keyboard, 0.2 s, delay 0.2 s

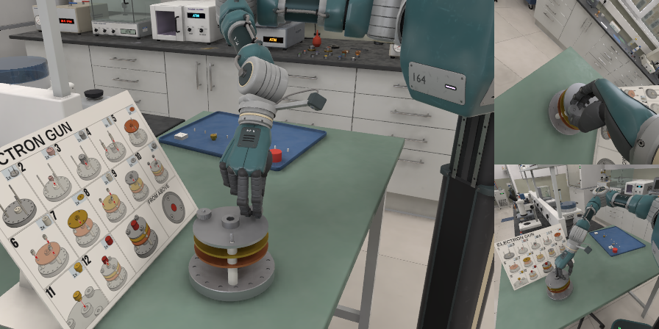R 11 401 716, 1 100 -1, -30 0 -95, 16, tips 15 30 124, 24 62 126, 5 61 126, -10 41 57, -22 41 51. Base. Camera 523, 0 41 91, 100 1 0

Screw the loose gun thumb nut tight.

> e21 x15
